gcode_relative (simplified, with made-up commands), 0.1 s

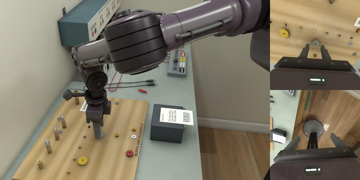R 300 -67 323, 0 0 -100, 0 -100 0, 110. L 230 562 48, 0 0 -100, 93 -36 0, 41. Base. Camera -377 631 635, 78 -25 -58, -30 -95 1

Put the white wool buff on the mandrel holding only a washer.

T2 G91 G1 X1.0 Y-0.3 Z-4.9
